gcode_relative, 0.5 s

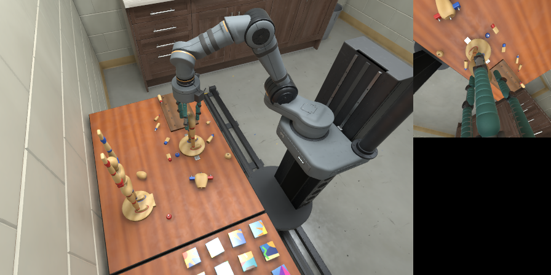R 496 -219 194, 1 1 -100, 100 0 1, 63. Base. Camera 668 411 920, -23 -56 -79, -93 37 0

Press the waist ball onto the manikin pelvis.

G91 G1 X0.3 Y1.2 Z22.4 A0.0 B0.0 C0.2 S63.1
